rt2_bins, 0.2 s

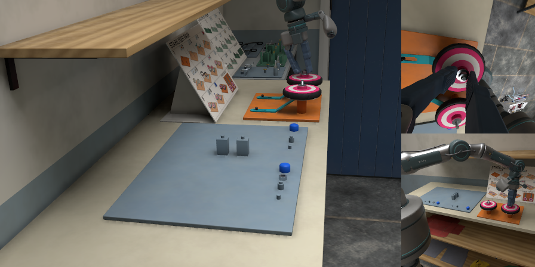R 240 -675 119, -21 15 -97, -83 49 26, 24. Base. Camera 818 1022 536, -10 -93 -34, -99 13 -5

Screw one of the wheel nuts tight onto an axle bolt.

0 128 125 128 128 127 198 187 128 128 128
